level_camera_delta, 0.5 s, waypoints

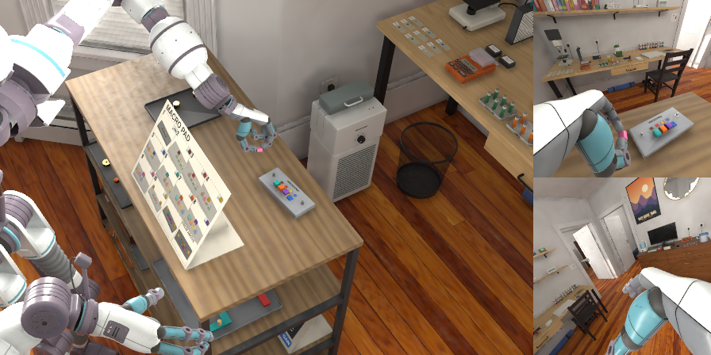R -139 1190 678, 60 58 54, 69 -4 -72, 119, tips 21 -14 152, 30 130 154, 6 130 155. L 15 1607 1517, 16 90 -41, -89 -5 -45, 4, tips 24 -40 133, 27 -73 136, 9 -55 82. Base. Camera 1702, 2 75 66, 100 -2 0

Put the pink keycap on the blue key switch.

R500500499500500500500t500500500 L580511389548473511496t500497499i500504499m500500501 B500500500
